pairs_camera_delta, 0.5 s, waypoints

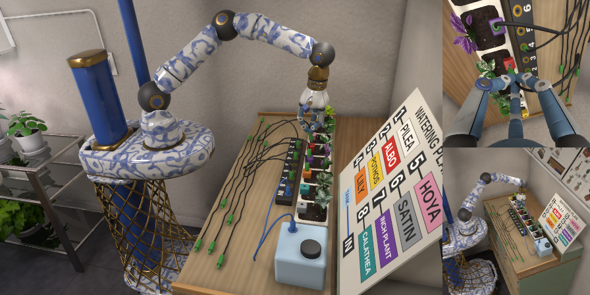R 300 -67 1081, 1 82 57, -49 -50 72, 2, tips 0 -10 146, 7 3 148, -9 3 149. Base. Camera 661, -11 -86 -50

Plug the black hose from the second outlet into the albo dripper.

position x=-2 y=+9 z=+4 grip=-2 thumb thumb_x=+0 thumb_y=+5 thumb_z=-2 index index_x=-11 index_y=-5 index_z=-6 middle middle_x=+13 middle_y=-5 middle_z=-7 | base forward=+0 left=+0 turn_left=+0.0
